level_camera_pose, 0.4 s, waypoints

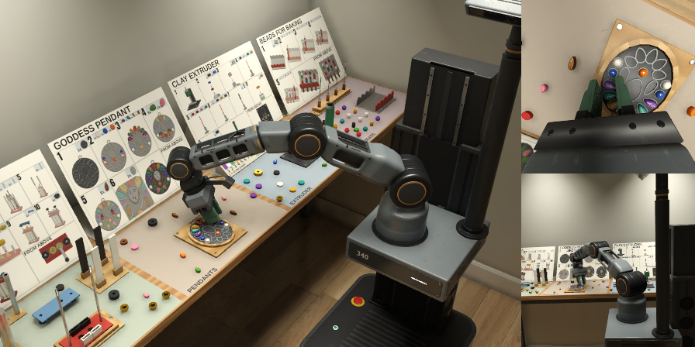R -134 1062 1370, 42 91 -2, -6 0 -100, 24. Base. Camera 1879, 0 56 83, 100 0 0
R466766593542591498494500400024 B500500500

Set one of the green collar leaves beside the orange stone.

R468754595541591496492500400028
